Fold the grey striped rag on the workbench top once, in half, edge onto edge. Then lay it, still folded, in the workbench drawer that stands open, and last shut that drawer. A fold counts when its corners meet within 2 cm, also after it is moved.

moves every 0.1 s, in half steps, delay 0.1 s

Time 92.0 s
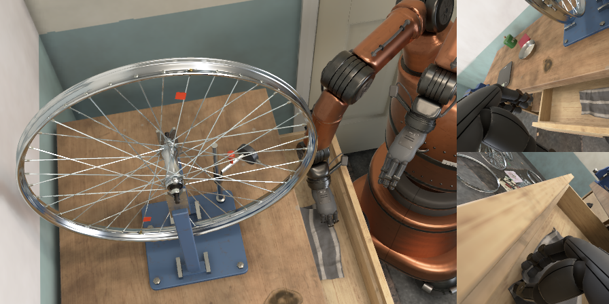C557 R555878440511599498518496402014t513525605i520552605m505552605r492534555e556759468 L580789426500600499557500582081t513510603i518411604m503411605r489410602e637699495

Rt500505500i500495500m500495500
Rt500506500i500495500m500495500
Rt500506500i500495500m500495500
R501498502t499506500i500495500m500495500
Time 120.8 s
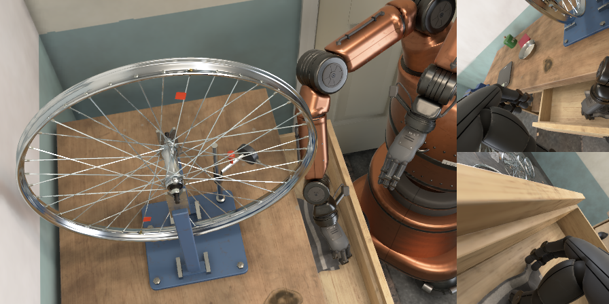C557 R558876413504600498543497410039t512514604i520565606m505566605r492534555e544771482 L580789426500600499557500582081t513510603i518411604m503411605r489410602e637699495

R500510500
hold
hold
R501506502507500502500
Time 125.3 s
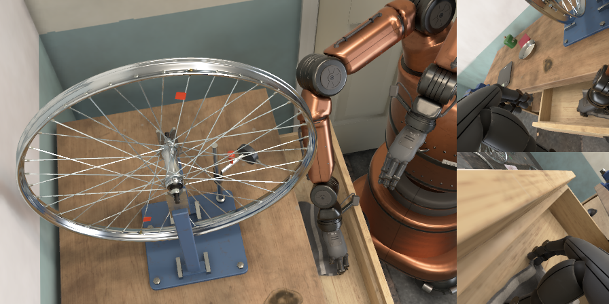C557 R557877409504600500521499402058t513504605i520573606m506575605r492534552e544773482 L580789426500600499557501582081t513510603i518411604m503411605r489410602e637699495

Rm500499500r500500498
Rt500502500r500501498
R500504500t500501500r500501500
R500492500i500501500r500501501
R500478503r500500502
R498464504502502499500r500500502
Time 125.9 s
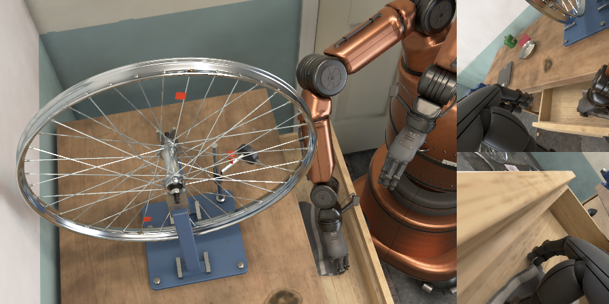C557 R557876409504600500521499402057t513504605i520574606m506574605r492535551e543771483 L580789426500600499557500582081t513510603i518411604m503411605r489410602e637699495

R498460507t500495499i500506499m500506500r500499504
R497462510502500499500
R496468511500500497500t500496500i500505500m500505500
R496480505500500497500t500498500
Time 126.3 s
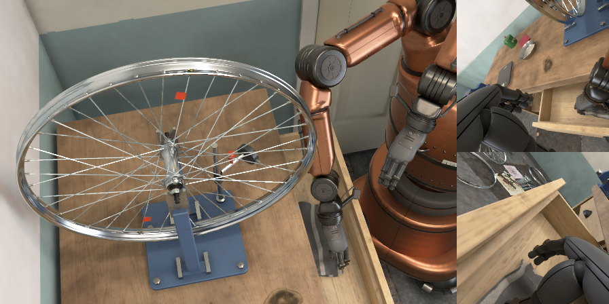C557 R556868411504600501520500402066t512500604i520579605m506579605r492534555e542763484 L580789426500600499557500582081t513510603i518411604m503411605r489410602e637699495

R500492503502500499500
hold
hold
R502504496t500506500i500495500m500494500
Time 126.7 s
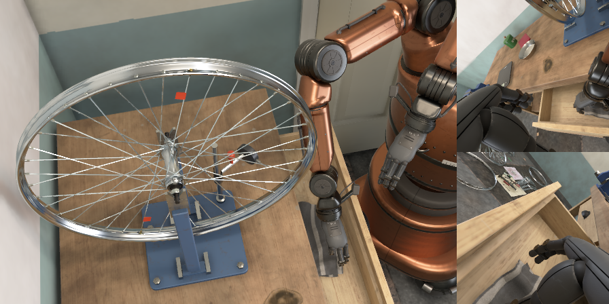C557 R556866412505600501520500402068t512499604i520580605m506580605r492534555e542762484 L580789426500600499557500582081t513510603i518411604m503411605r489410602e637699495

R504508492499502498500t500512500i500489500m500488500
R507510489498502497500t500512500i500489500m500488500
R507508489498502497500t500512500i500489500m500488500
R505508491496502498500t500506500i500493500m500496500
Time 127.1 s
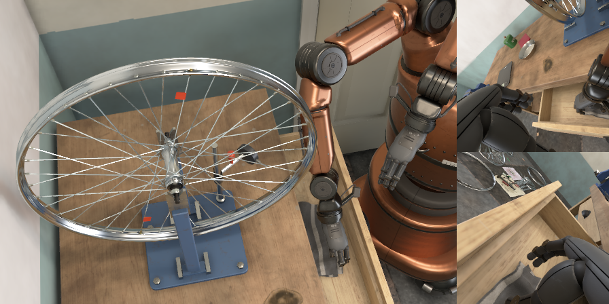C557 R557868410507600500519499402047t513510604i520570606m506569605r492534555e543765483 L580789426500600499557500582081t513510603i518411604m503411605r489410602e637699495

R507510492i500498500m500498500
R507510492499502498500t500502500i500496500m500496500
R505508491498502497500t500503500i500496500
R504510492t500501500i500498500m500499500
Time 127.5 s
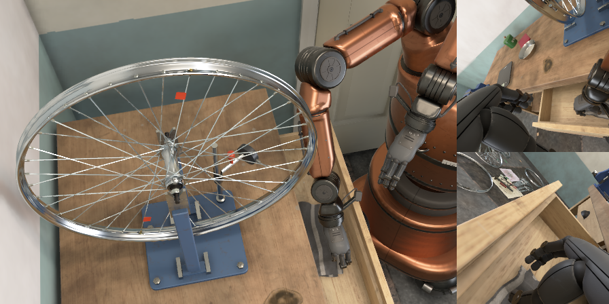C557 R558870408508600498518497402038t513514605i520565606m506565605r492534555e543768483 L580789426500600499557500582081t513510603i518411604m503411605r489410602e637699495

R504514495499502498500t500505499i500497499m500498499
R505516496t500502500i500499500m500499500
R502516499t500503500i500497500m500498500
R500514500t501507499i500496499m500496499r500500498
